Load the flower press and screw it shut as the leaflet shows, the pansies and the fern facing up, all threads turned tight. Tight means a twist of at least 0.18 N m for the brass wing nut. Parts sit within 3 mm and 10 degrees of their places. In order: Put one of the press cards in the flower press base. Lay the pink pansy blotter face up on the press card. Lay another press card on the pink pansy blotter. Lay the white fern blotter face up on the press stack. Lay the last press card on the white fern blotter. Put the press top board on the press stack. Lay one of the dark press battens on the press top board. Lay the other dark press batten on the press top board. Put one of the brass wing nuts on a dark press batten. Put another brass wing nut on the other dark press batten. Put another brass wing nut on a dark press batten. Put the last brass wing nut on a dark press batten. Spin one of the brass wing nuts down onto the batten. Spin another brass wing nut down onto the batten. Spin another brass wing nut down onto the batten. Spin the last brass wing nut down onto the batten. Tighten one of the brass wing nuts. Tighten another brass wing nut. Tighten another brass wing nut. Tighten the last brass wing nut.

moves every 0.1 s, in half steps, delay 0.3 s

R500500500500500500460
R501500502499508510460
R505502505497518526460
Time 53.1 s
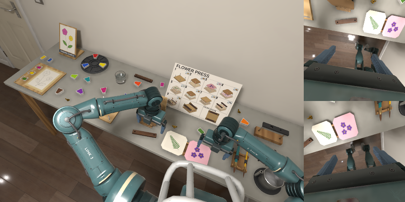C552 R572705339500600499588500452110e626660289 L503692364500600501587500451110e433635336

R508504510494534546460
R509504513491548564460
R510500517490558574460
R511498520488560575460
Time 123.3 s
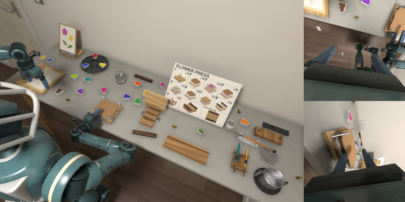C552 R427747419541526587510403524046e474727345 L354693426500600501590500457110e285635394

R510408501e515464521
R528412510
R560442522
R583476531
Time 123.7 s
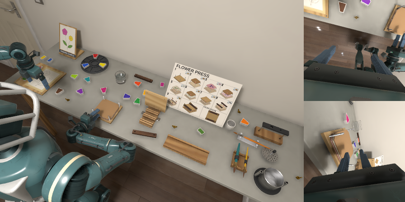C552 R425736416541526587510403524031e476722348 L354693426500600501590500457110e285635394

R581500530
R562508523500500500500
R536506512
hold
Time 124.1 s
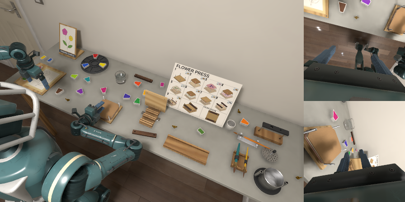C552 R439726421542526587510403524031e486716343 L354693426500600501590500457110e285635394

R500500500
hold
B501500499
B505501492
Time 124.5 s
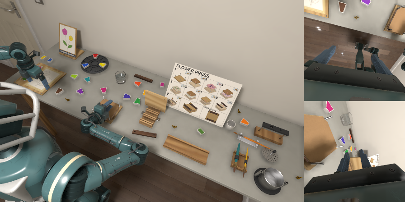C552 R445727423541526587510404524031e489715341 L354693426500600501590500457110e285635394

B514503480
B525506464
B535508451
B543509440
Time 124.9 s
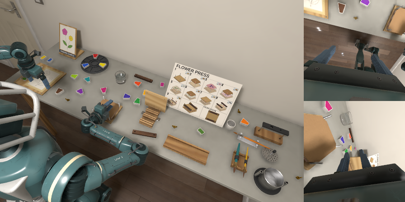C552 R448727423544526586511403524031e490715340 L357692429501600501589500454110e288635398

B548509432
B552510427
B553510425
B552510426
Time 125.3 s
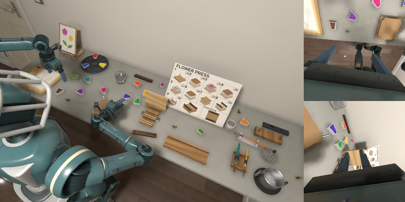C552 R470727427557526578515403522031e498715338 L381692448501600501580500440110e308635429

B548509432
B541508441
B534507451
B524506464
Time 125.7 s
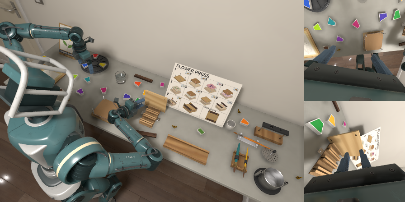C552 R499727426572526564519404518031e507715333 L417693465500600500566500425110e341635462

B514504479
hold
hold
hold
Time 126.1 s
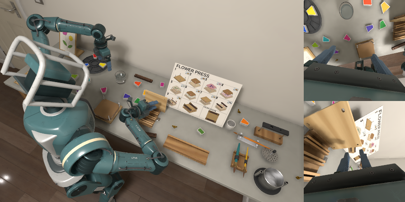C552 R514728423579526555521404516031e511715329 L437693471500600500557500418110e361635476

hold
hold
hold
hold
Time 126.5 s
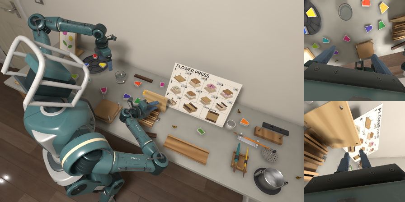C552 R514727422579526555521404516031e511715329 L436692471501600500557500418110e361635476

R500486508486494513500
R500474516470488525500
R498470524455482536500e515456529
R494476529444476545500
R492486531438472554500
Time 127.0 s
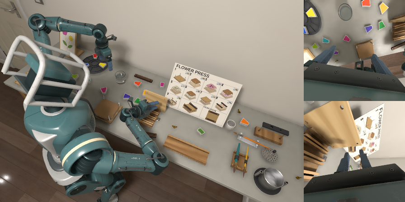C552 R514725424576534555526406522031e512711331 L436692471501600500557500418110e361635476

R490500528433472557500
R487504525435472557500
R486500523438472554500
R487494519446474548500e476438583
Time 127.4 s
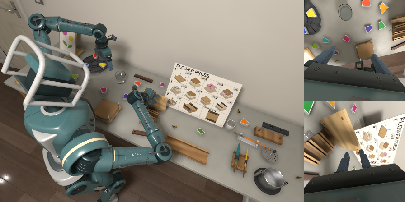C552 R513721430549576543546436561031e514700342 L436693471501600500557500418110e361634476

R490490514454480539500e474430572
R495490509468486527500e477438554
R499492504484494514500e487462525
Re497488505
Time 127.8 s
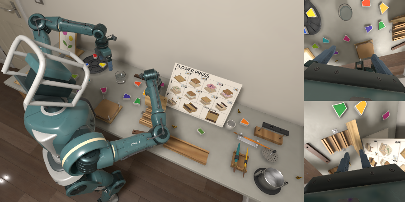C552 R511721435509599510546487588031e510687359 L436693471501600500557500418110e361635476

hold
hold
hold
hold
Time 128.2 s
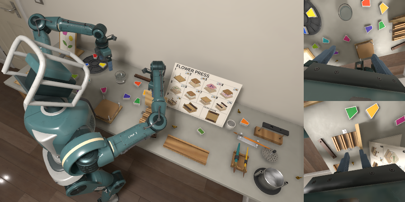C552 R510719435500600500543501590031e508682363 L436692471501600500557500418110e361634476

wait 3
R505506512
R508512523
R509514529500498500500
R509514527502498501500
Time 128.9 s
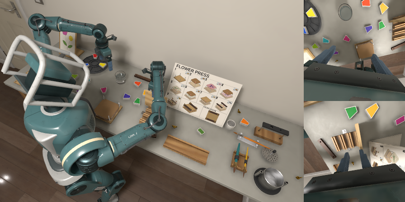C552 R511720435500600500543500590031e507682363 L436693471501600500557500418110e361634476

R506520516
R503528505
R502532501
R500532500
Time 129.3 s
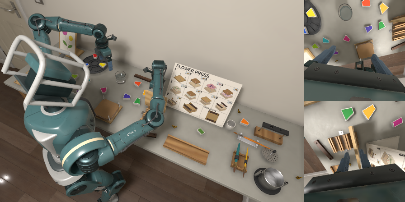C552 R513723441499600500542500591031e504682368 L436693471501600500557500418110e361634476

R500520500
hold
hold
R500500500500500500469
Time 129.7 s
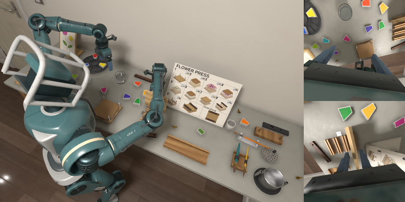C552 R513729441499600500542500591031e504686367 L436693471501600500557500418110e361634476

hold
hold
hold
hold
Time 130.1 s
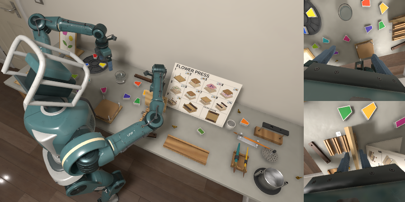C552 R513729441499600501542500591021e504686367 L436693471501600500557500418110e361634476

hold
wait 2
R500486500
R498468499
R498448493506502493500
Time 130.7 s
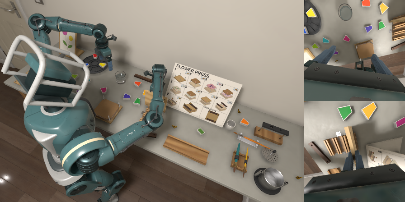C552 R513729441499600500542500591008e504686367 L436693471501600500557500418110e361634476

R497438487514504487500
R500444475527508478500
R499456467534512472500
R496464460540514467500
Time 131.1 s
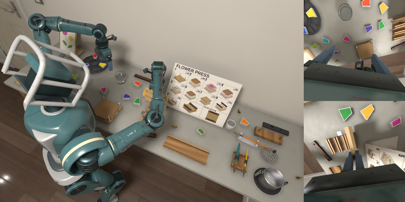C552 R512720440504600505543494590008e507683364 L436693471501600500557500418110e361634476

R492470454545516462500
R491476450551516458500
R490486444556518455500
R490494437559520452500
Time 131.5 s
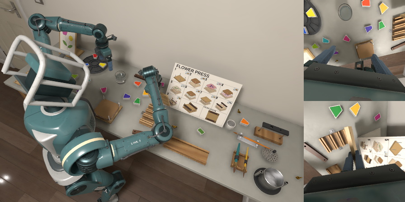C552 R512712432530590531546458578008e516685347 L436693471501600500557500418110e361635476

R488504437559520450500e507538427
R489514441554518454500e500536446
R490526445550516460500e492548459
R491542448548514461500e484564467
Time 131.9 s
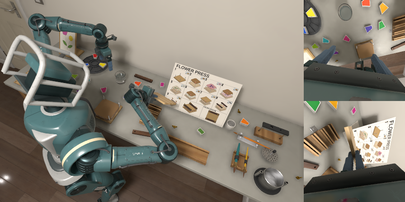C552 R510711419563555555532417546008e519693329 L436693471501600500557500418110e361635476

R488550451543514464500
R490546460533512471500
R493536473524508480500
R497520487
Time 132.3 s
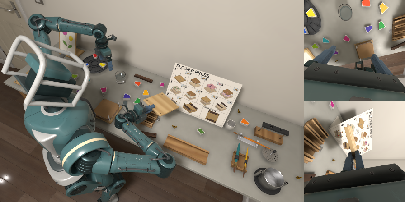C552 R508719407579515559509401512008e516705321 L436693471501600500557500418110e361635476

hold
R500498500501500498500
hold
hold
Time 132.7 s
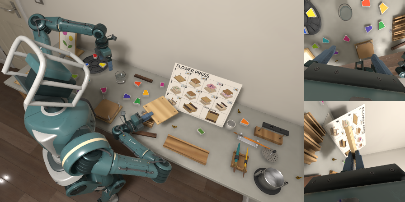C552 R506724404582501557501400502008e514711320 L436692471501600500557500418110e361635476

B499500501
B494501509
B484502522
B473503538
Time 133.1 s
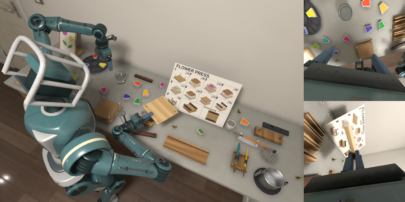C552 R506724404582501557500400501008e514711320 L436693471501600500557500418110e361635476

B464504551
B457504562
B452504569
B448504574
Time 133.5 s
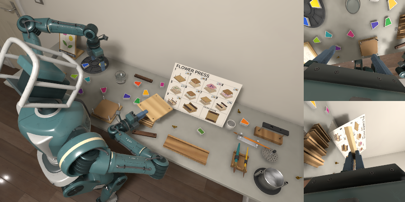C552 R493724409576501565500400501008e508711327 L416693469500600500565500424110e341635467

B448504575
B450504572
B455504566
R502500501 B460503558
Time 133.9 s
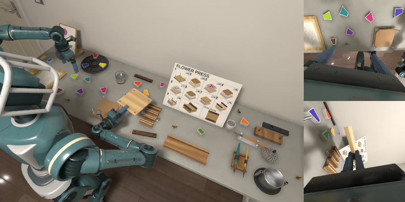C552 R462724416561501579499400501008e495711339 L375693458501600501579500439110e301635441

B468503546
B478502531
B489501517
hold
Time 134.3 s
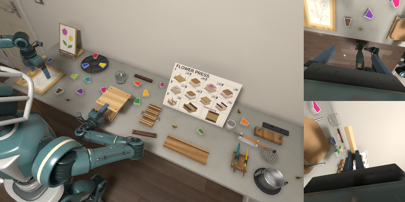C552 R437724417546501589499400501008e482711347 L343692443501600501589500453110e274635413

hold
hold
hold
hold
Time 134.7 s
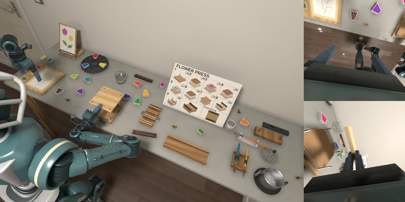C552 R433724417543501590499400501008e480711348 L339693441500600501590500456110e270635408

hold
R498506499
R492532498
R486562496502498501500
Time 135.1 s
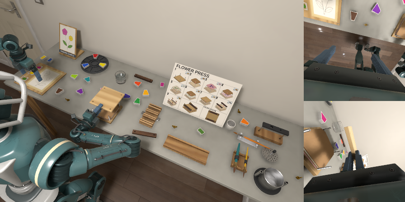C552 R433724417543501590499400501008e480711348 L339693441500600501590500456110e271635409

R485572496
R485566496502498501500e477546484
R490540497e486534484
hold
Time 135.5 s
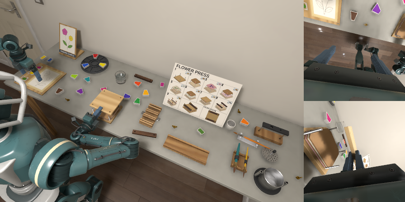C552 R431735416543500590499400500008e477717347 L339693441500600501590500456110e271635409

hold
hold
hold
hold
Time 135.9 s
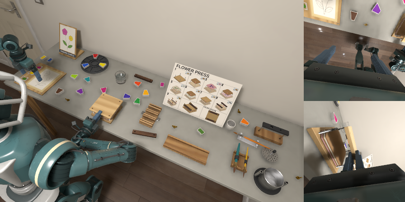C552 R429740416542500591500400500008e476721345 L339693441500600501590500456110e271635409

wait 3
R495506509
R490514516
R487518519
R489516518
R493512512500500500500
R497510505
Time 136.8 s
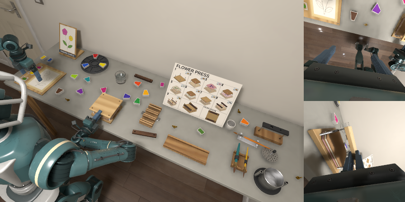C552 R428742418542500591500400500008e474722347 L339693441500600501590500456110e271635408

R500510500
R500510500
R500510500
R500508500
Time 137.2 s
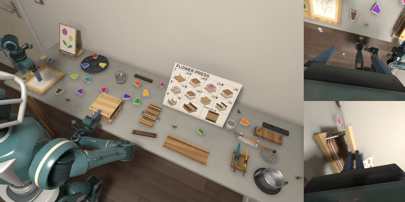C552 R427745420543500591500400500008e472724347 L339693441500600501590500456110e271635409

hold
hold
hold
R500506500496500501500
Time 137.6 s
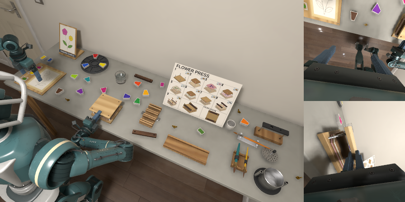C552 R427746420542500591500400500008e472724347 L339693441500600501590500456110e271635409

R500512500493500504500
R500516500491500504500
R500516500491500504510
R500510500495500503507
hold
